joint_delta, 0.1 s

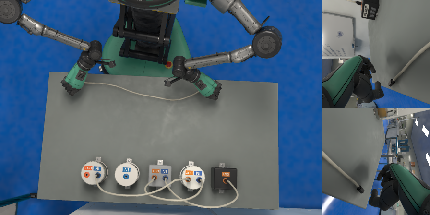R joints 89 47 -124 126 20 -99 79, 405 -248 51, 5 -66 -75, 100 3 4, 14, tips 17 26 106, 17 68 107, 6 43 75, -10 40 66, -22 39 60. L joints 85 61 -119 128 37 -115 101, 306 353 54, -38 54 -75, -78 -62 -6, 14, tips 17 -27 106, 17 -68 108, 6 -43 74, -10 -40 66, -21 -39 60. Torso joints 282. Base. Camera 657 169 1474, -15 -1 -99, -19 98 2

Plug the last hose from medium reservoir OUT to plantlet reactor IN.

R491482475502489467486499t500499500i500501500m500500500r500500501l500500500 L516480451502512500484500t500501500i500500500m500500499r500500499l500500500 B500500500
